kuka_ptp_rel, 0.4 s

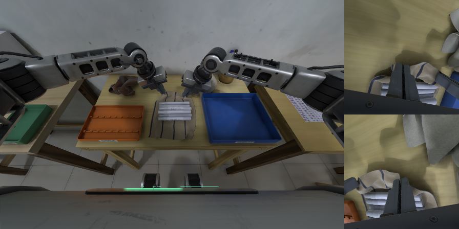R joints 71 34 -83 93 77 -64 60, 496 -64 40, 16 35 -92, -1 -93 -36, 2. L joints 77 30 -89 87 -98 61 58, 512 45 47, 15 -36 -92, 0 -93 36, 2. Torso joints 331. Base. Head 0 56. Camera 111 0 441, 56 0 -83, 0 -100 0

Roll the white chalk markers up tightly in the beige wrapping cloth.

R: PTP_REL {A1 0.01, A2 0.30, A3 -0.02, A4 0.70, A5 -0.54, A6 0.14, A7 0.55}
R: GRIP(4.6)
L: PTP_REL {A1 0.13, A2 0.35, A3 -0.09, A4 1.02, A5 -0.66, A6 -0.11, A7 0.78}
L: GRIP(3.3)
